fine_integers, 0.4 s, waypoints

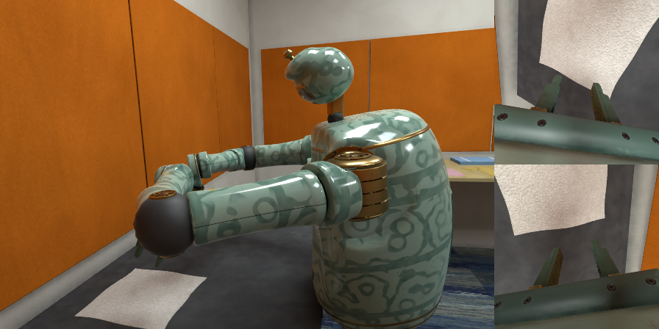R 558 -76 146, 41 -1 -91, 91 1 41, 46. L 556 109 145, 41 -1 -91, -91 2 -41, 46. Base. Camera 171 805 493, 18 -97 -17, -98 -17 -5
55791,-7621,14630,19777,19951,4170,4579,55574,10946,14534,-19771,20135,-4333,4574,0,0,0

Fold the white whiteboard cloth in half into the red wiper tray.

55735,-7708,14667,19779,19937,4200,4579,55509,10869,14596,-19758,20125,-4327,4574,93,1882,14
